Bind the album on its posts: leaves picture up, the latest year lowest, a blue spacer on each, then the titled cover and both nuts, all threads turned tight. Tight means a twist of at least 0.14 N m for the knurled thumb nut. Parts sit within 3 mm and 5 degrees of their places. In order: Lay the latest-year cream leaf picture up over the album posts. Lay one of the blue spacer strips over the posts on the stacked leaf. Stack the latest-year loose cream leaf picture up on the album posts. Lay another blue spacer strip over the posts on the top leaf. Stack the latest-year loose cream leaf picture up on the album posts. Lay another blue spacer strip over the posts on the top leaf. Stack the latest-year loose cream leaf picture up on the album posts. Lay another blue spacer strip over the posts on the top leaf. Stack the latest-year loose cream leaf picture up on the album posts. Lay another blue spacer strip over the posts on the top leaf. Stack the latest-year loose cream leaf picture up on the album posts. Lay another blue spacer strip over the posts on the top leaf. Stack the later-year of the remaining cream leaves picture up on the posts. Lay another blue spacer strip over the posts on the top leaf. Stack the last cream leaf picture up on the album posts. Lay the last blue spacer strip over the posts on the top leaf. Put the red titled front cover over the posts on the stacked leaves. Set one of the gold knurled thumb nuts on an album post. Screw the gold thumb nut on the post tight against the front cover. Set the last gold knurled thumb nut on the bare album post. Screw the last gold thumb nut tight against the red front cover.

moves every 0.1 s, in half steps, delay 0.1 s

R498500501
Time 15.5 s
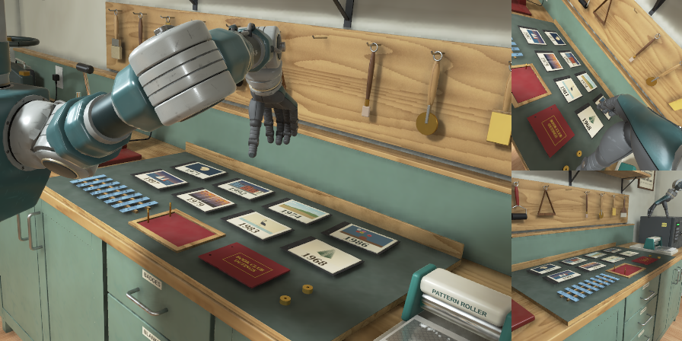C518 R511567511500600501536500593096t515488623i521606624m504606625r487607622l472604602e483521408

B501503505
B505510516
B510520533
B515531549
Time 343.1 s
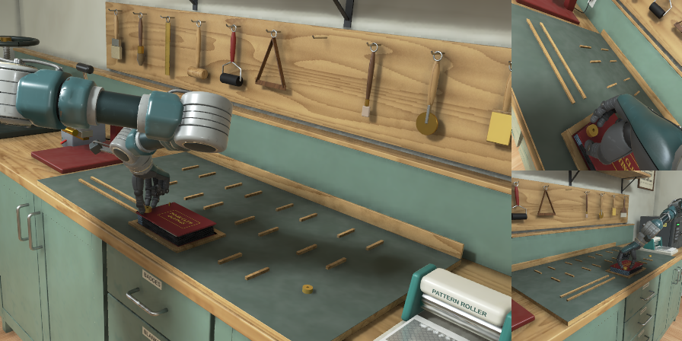C518 R442632580502600501512499599031t515524624i524570626m506570626r490540565l478539559e482553490

R502498501502436501500
R501500502501442502500
R502498501500444500500
R501500502500444500500
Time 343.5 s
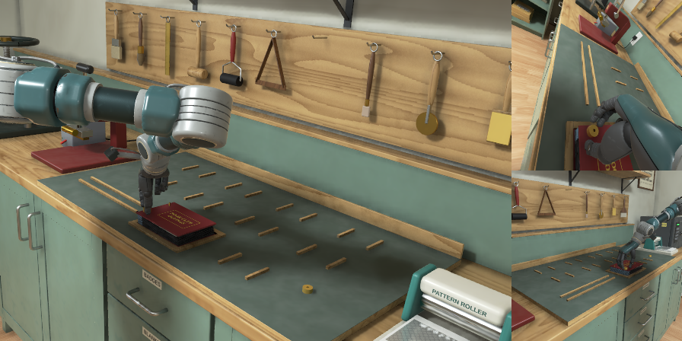C518 R442632580500600502471498596031t515524624i524570626m506570626r490540566l478539559e482551488

R500500500502444499500
R498500501500440500500
R498500501499430498500
R497498503500422500500
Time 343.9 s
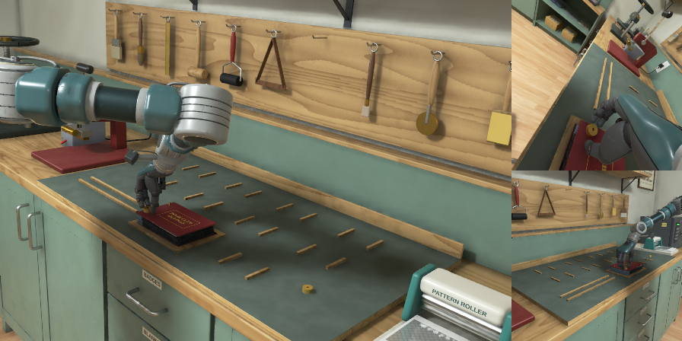C518 R443632580499600501432498573031t515524624i524570626m506570626r490540566l478539559e482551493

R496498501500414500500
R496498501500408500500
R496500501498404501500
R496500501498404499500
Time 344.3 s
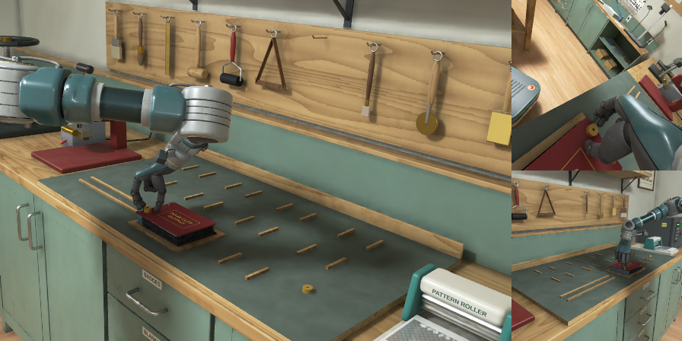C518 R442632581498600501402498521031t515524624i524570626m506570626r490540566l478539559e481555507

R496500501499404498500e480508589
R498498501499404498500
R498498501499404498500
R498498499498408499500
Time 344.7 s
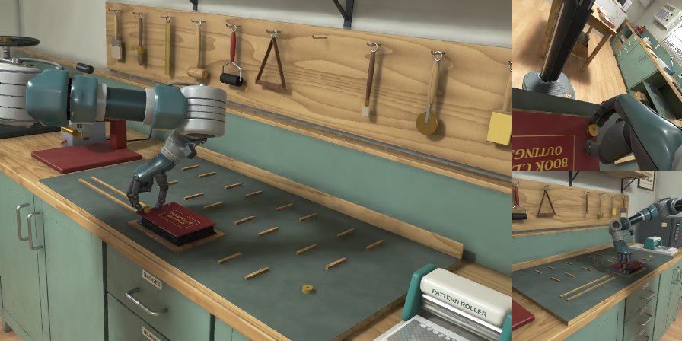C518 R442632581498600500407498463031t515524624i524570626m506570626r490540566l478539559e478556520

R498500499498430499500e476498555
R498498499499456498500
R498498499499480498500
hold
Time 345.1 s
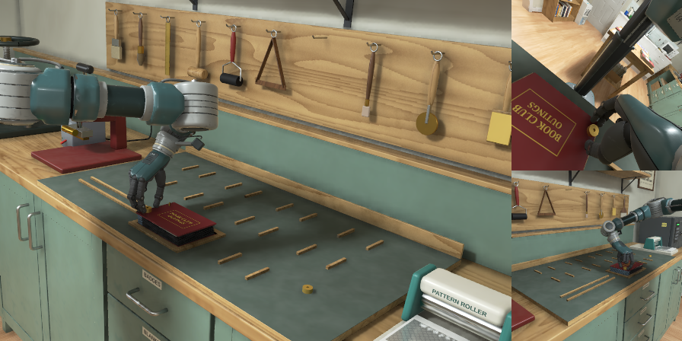C518 R442632582499600499436498423031t515524624i524570626m506570626r490540566l478539559e474556531

hold
R498502499500504500500t500503500i500496500m500497500
R496502499502508499500t500508500i500494500m500491500
R496500499502512499500t499510500i500494500m500490500
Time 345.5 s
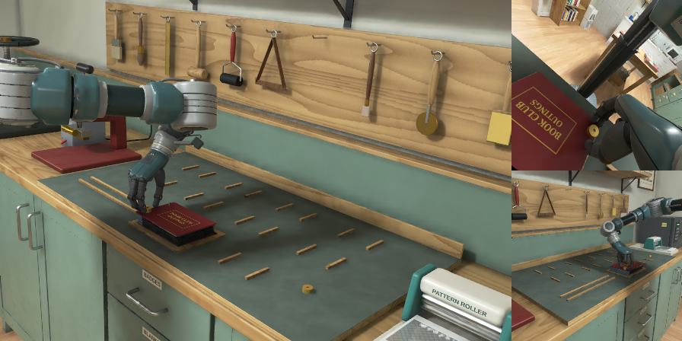C518 R441632581499600498438498422029t516525624i524569626m506569626r490540566l478539559e473556532

R498500499500518500500t499504500i500494500m500494500
R499500498500528500500t500504500i500494500m500500499
R499500498500542500500t501506498i499496499m500495498
R499500498502570499500t502515495i498494497m500491496r500500497l501501498e522496448
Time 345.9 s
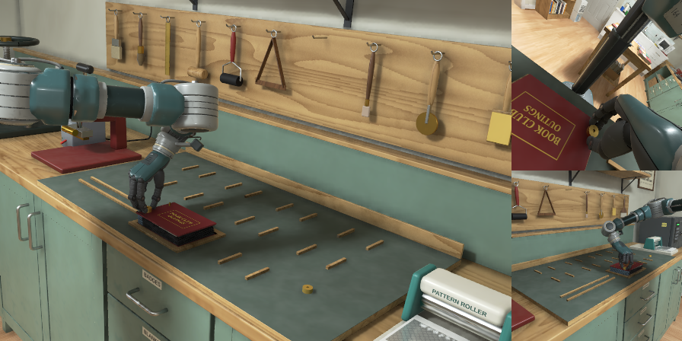C518 R441632581499600499426498433016t514532625i525562626m506564626r490540566l478539559e475557527

R499500498502596499500t502515495i498493497m499489496
R499498498502610499500t502513496i499494498m499491497r500500497l501500497
R499498496502614501500t502515495i498492498m499490496r500500497l500500498e525492399
R499498496502614501500t503518493i498491497m500489495l500500498
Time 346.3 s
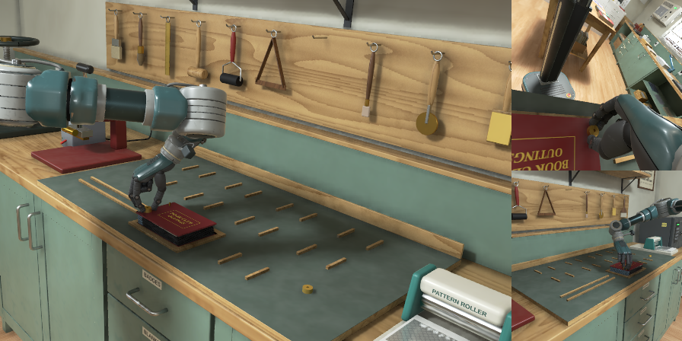C518 R442632581499600499402499483013t515533624i524562625m506562626r490540563l479540557e479556515

R499498496502610501500r500500497l500500498
R497498497502596499500l500501498
R497496497502582499500r500501497l500501498
R497496497502574499500l500501498
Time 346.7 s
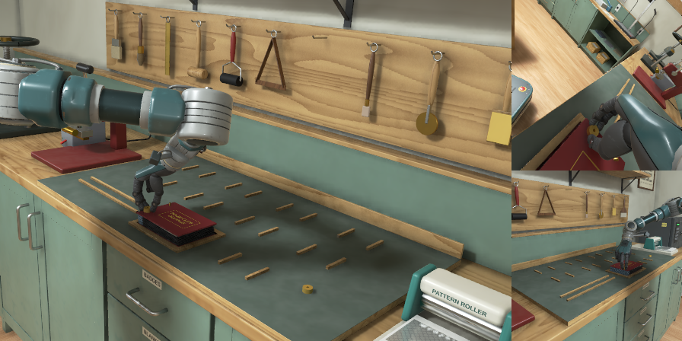C518 R442632581499600501416498555012t515534623i524562625m506562625r490540559l479540554e482553497

R494496495502566499500
R493496496502560499500r500501498l500501498
R493496498501558502500
R493496498501556502500t502513496i499493498m500492497r499501499
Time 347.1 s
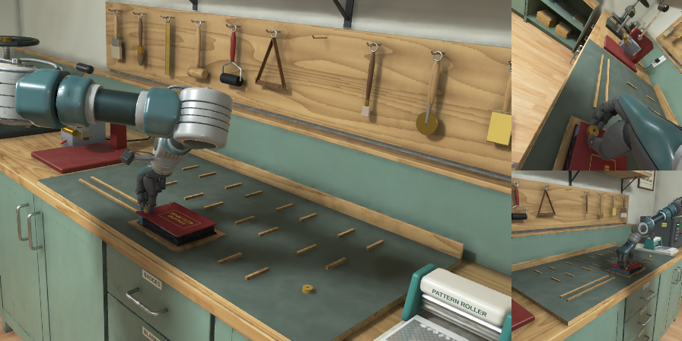C518 R442633580500600502455498589012t515534623i524561625m506561625r490542556l478542551e482552488

R493496498500560500500t502514496r499502499
R493496498500564500500t503516494i498492497m500490496
R495496497500568500500t504518493i498491497m500489495r500501500
R495496497500576500500t505518493
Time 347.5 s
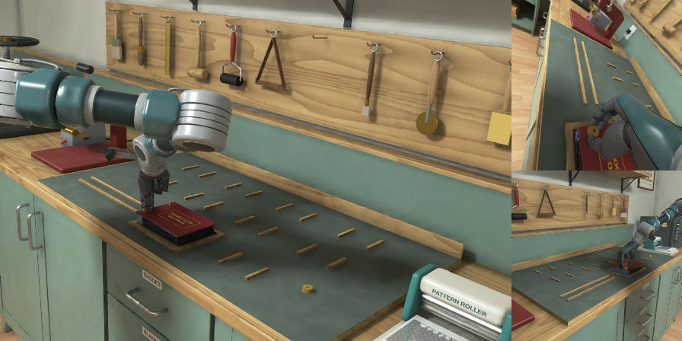C518 R442633580500600502496498600012t513534624i524561625m506562626r490543555l478542551e482554488

R493496498500592500500e499516561
R494498500500608500500t505517494m499488495
R494498500499614498500
R496498499499616498500
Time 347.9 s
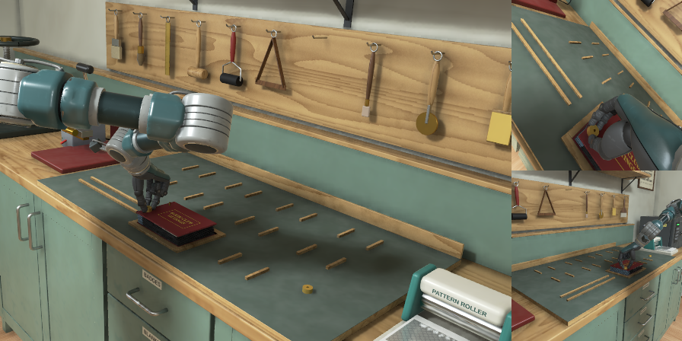C518 R442632580500600502550498587012t514534623i524561625m506562626r490543556l478542551e482557498

R496498501499616498500e470542613
R496498501498616499500
R496498501498614499500e460538591
R498496499498600499500
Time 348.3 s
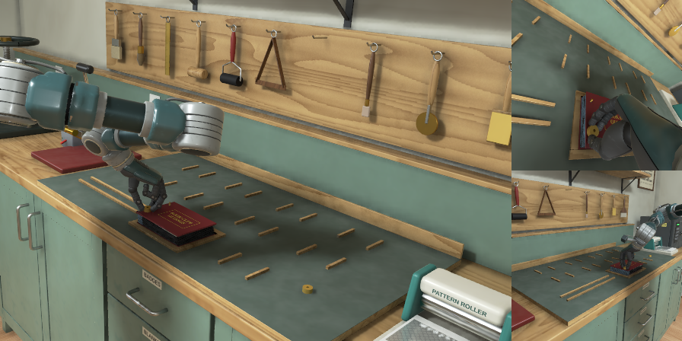C518 R441633580502600502599498515012t514534623i524561625m506562626r490543556l478542551e474568525

R498496499498570499500e481510541
R498496499498538501500
Rt505512496i498494497m500492496e497490511
hold
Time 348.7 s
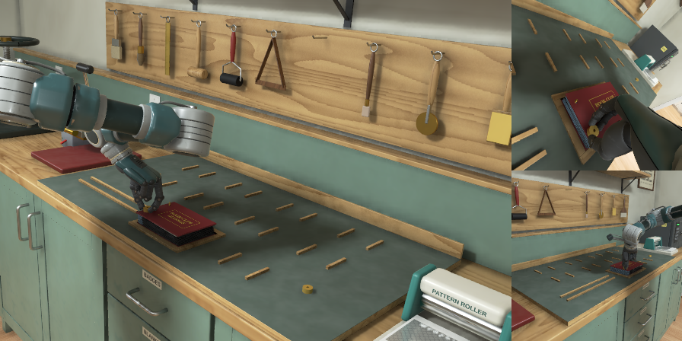C518 R441632580502600500596498473012t514534623i524561625m506562626r490543556l478542551e471569530

Rt506515495i498492497m500491496
Rt506517494m500489495
Rt506518494i498491497
R498496499500502500500
hold
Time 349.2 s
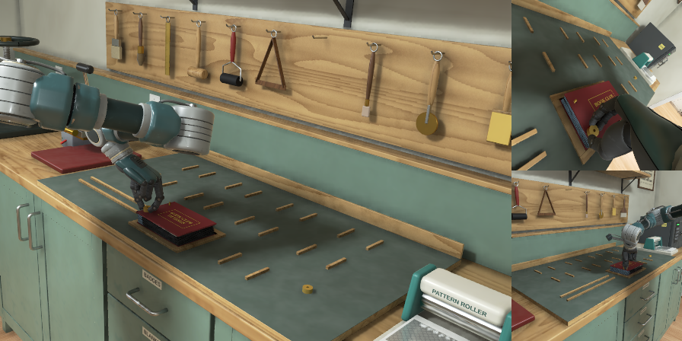C518 R441632580502600500596498473012t514534623i524561625m506562625r490543556l478542551e471569531

hold
R497496497t504514495i498492498m499491496
Rt502505498i499497499m500496498
Rt500499500i500501500m500501500
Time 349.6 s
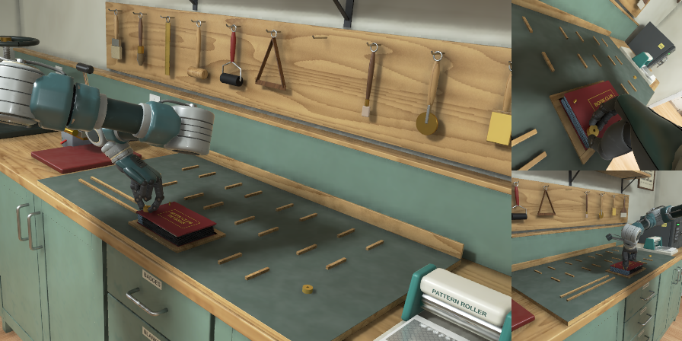C518 R441632580502600500596498472012t514534623i524561625m506562625r490543556l478542551e471569531

Rt500499500
Rt500499500i500502500m500502500
Rt500498500i500502500m500503500
Rt500495500i500505500m500506500r500499501l500500501
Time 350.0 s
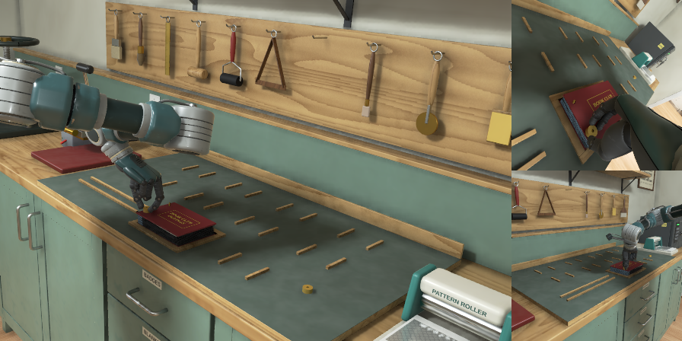C518 R441632580502600500596498472016t514532624i525564625m506563625r490543556l478542551e471569531

Rt500491501i500508500m500508500r500498503l500498504
Rt501492501i499506500m500506500r500497504l500499503
Rr500499506l501498505
Rl500500503
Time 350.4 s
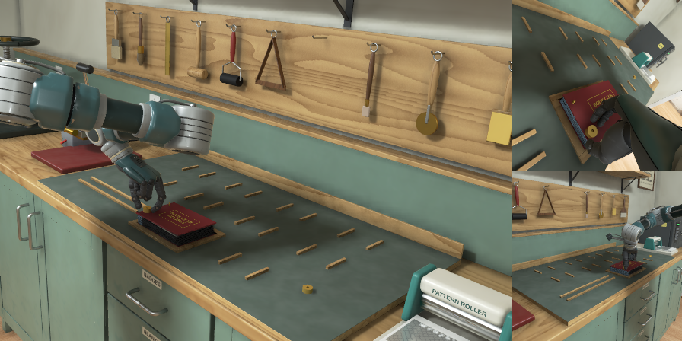C518 R441632580502600500596498472032t514524624i524571625m506571625r490541559l478540554e471569531

Rr500500502l500500503
Rr500500502
Rr500500502
Rr500500502l501500501
Rr500500502
hold
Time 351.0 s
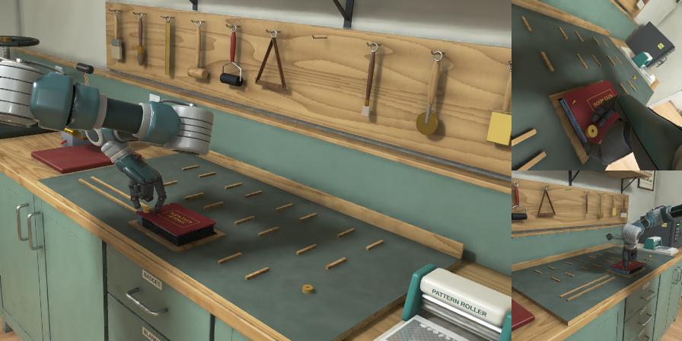C518 R441632580502600500596498472035t515522625i524572625m506572626r490541565l478540558e471569531

Rl500499501
hold
hold
R498500501
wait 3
R497482497e505478503
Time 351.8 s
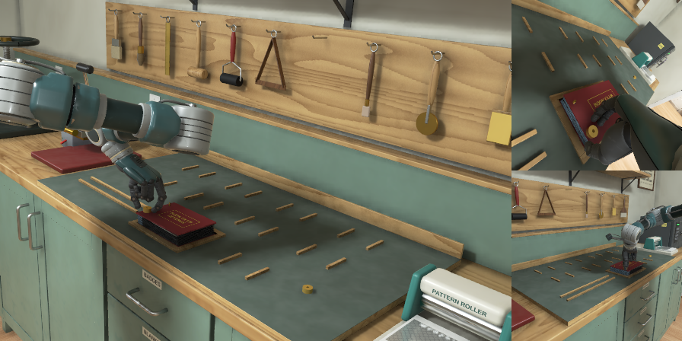C518 R441632580502600500596498472035t515522625i524572625m506572626r490541566l478539559e471569531

R503464495499498498500e510464499
R522458481499492498500e523458472
R545470462500482500500
R576488439500472500500
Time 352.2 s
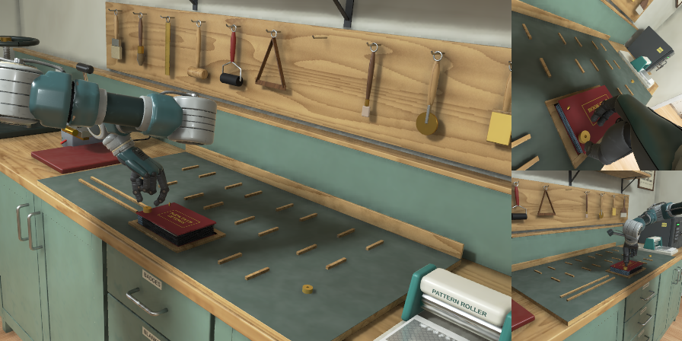C518 R445626577503600500597497478035t515522625i524572625m506572626r490541566l478539559e475562525

R596502422500466500500
R604510414500462500500
R604510414500460500500
R605508416499460498500
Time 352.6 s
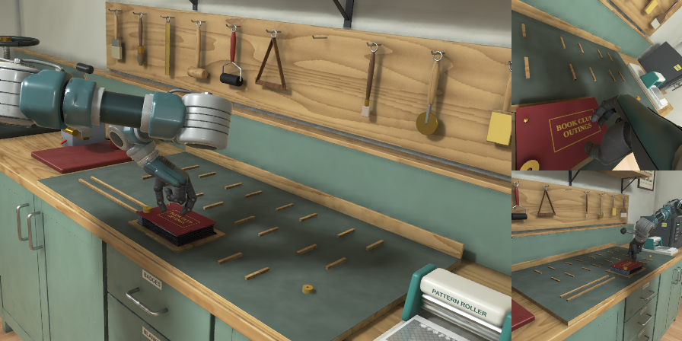C518 R463627562502600501600498500035t515522625i524572625m506572626r490541566l478539559e481557502

R605504418499460498500
R607502415500460500500
R609498415500462500500e448456348
R609498415500462500500
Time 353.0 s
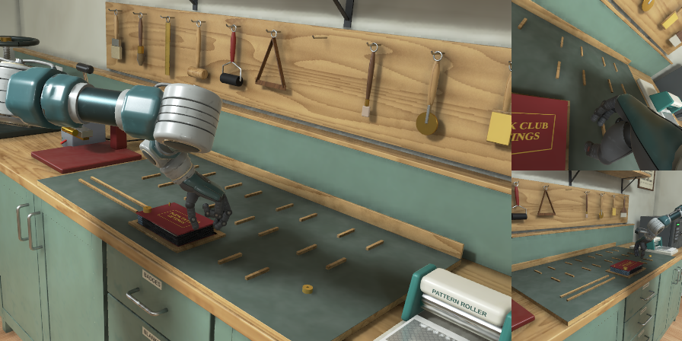C518 R488628543502600501595498531035t515522625i524572625m506572626r490541566l478539559e475545460

R607500417500460500500
R609502415500460500500
R603500418500462500500
R584498436501470498500
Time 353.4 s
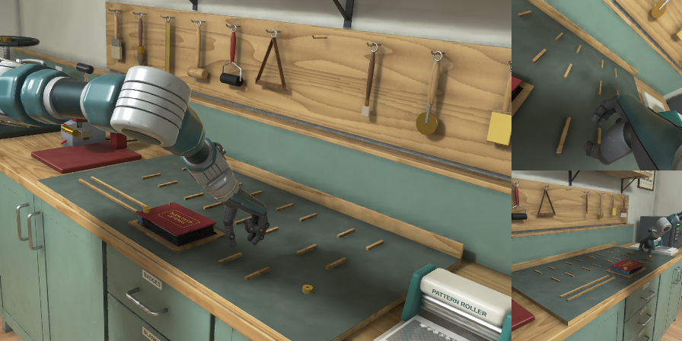C518 R508628528501600501585499553035t515522625i524572625m506572626r490541566l478539559e467539446

R560496456501478498500e494468500
R544498466502482499500e504472515
R542500465500484500500e511460530
R542500465500484500500e517456543
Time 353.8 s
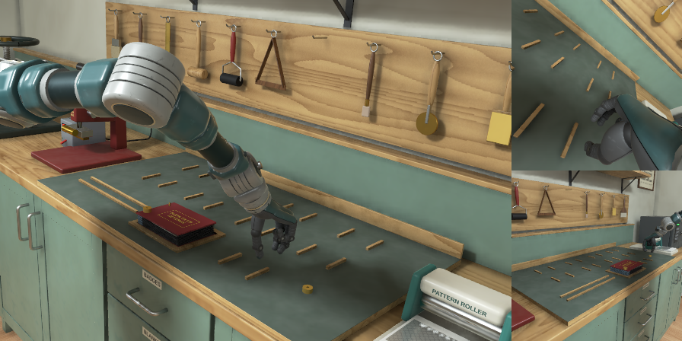C518 R522628517501600502575498567035t515522625i524572625m506572626r490541566l478539559e465529447

R536500473499488498500e512480528
R531498478499490498500
R522500483499490498500
R522500481500490500500
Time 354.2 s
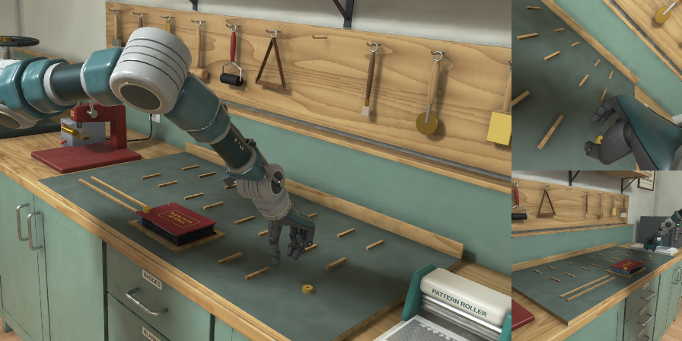C518 R529628512502600502569497572035t515522625i524572625m506572626r490541566l478539559e466529448

R520502482500490500500e495548476
R522500483500490500500e497542484
R522500483499490498500e499536490
R526510482500490500500e502550493
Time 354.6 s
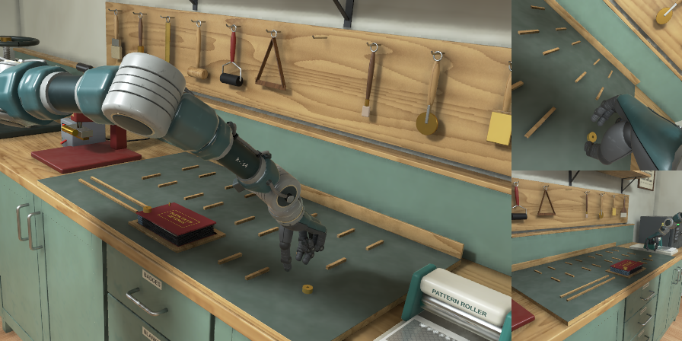C518 R534628508502600502564497577035t515522625i524572625m506572626r490541566l478539559e465536444

R529530477500488500500e506564498
R524538483500490500500e507558504
R510532493e509538508
R499518498e506520507
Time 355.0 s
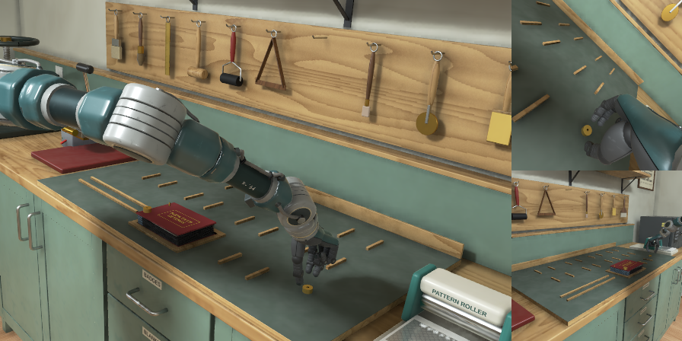C518 R539635504501600503559497581035t515522625i524572625m506572626r490541566l478539559e465546444

R496510501e504512505
R498506501e504510505
R498502501e504506505
Re503506503
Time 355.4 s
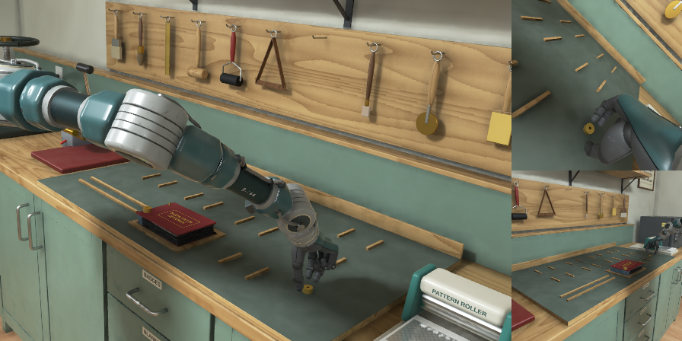C518 R539636504501600503559497581035t515522625i524572625m506572626r490541566l478539559e466547444

hold
hold
R500502506
R504512513498498499500
R505516517
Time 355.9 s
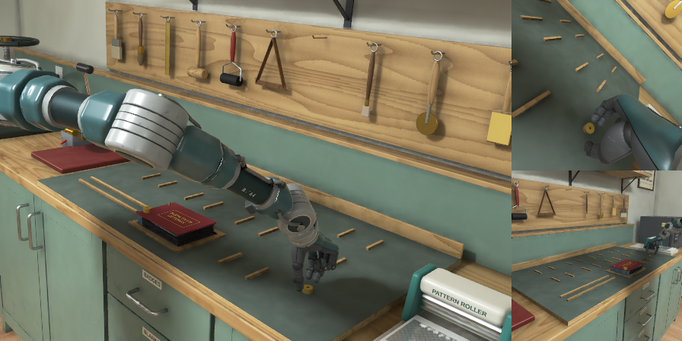C518 R539637505501600502559497581035t515522625i524572625m506572626r490541566l478539559e467548445

R503516512498500501500
R499516504
R498514501
R496510501
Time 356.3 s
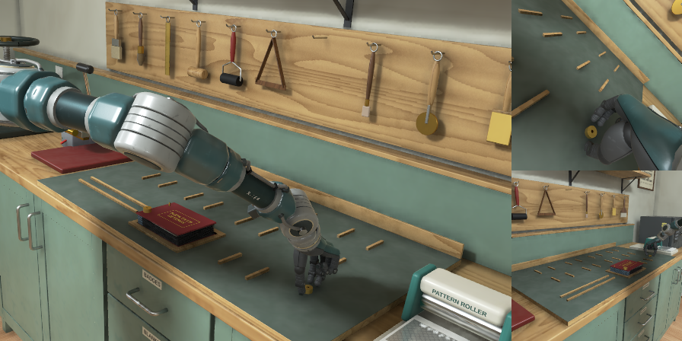C518 R540641507501600501559498581035t515522625i524572625m506572626r490541566l478539559e468549448

hold
hold
Rt500501500m500499500
Rt500507500i500495500m500493500
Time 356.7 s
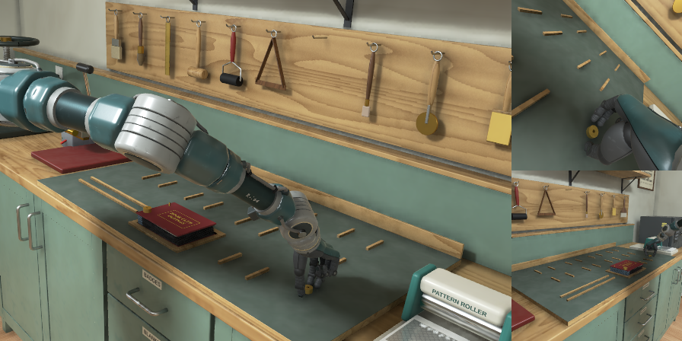C518 R540641507501600501559498581035t515522625i524572625m506572626r490541566l478539559e469550448

Rt500512500i500489500m500488500
Rt500512500i500489500m500489500
Rt500508499i500499500m500498499l501500500
Rt501515496i499496499m500496498r500500498l501500498
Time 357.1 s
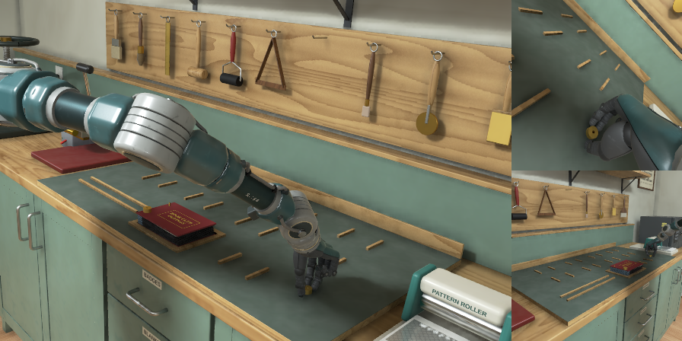C518 R540641506501600501559499581021t515525626i524561625m506561626r490541566l478539559e469549448

Rt501521494i499493498m500493497r500500497
Rt501523494i499492498m500492498r500500497l501500497
Rr500500497
Rr500500497l501500498
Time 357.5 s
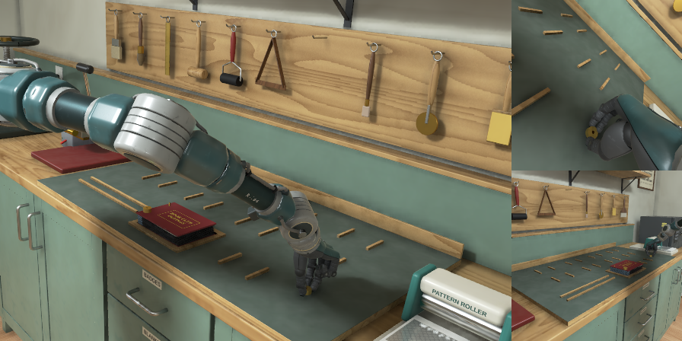C518 R540641506501600501559499581014t516530625i523560625m506558624r490540563l479539556e469550448

Ri499494498r500500497l500500498
Rr500500497l500500498
Rt501520494l500500498
Rr500501497l500501498
R497496505
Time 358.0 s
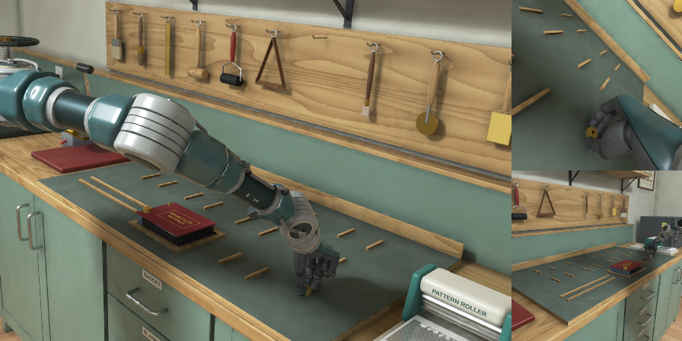C518 R540641506501600501559499581014t516530625i523560625m506558625r490540559l479539554e469550448

R497484505
R495464506t501518495i499492498m499493497r499501499l500501499
R491442507t501511497i499494499m499495498
R486442508i499494498r500501499l500501499
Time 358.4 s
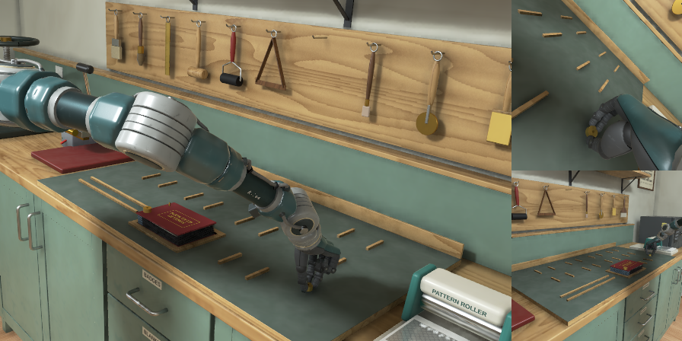C518 R540637507501600501558498581013t516532625i524561626m506559625r490542557l478541552e467546446

R481454514t500510497r500501499
R482474511t500509497m500496498
R490488507i499495498
Rt501511497
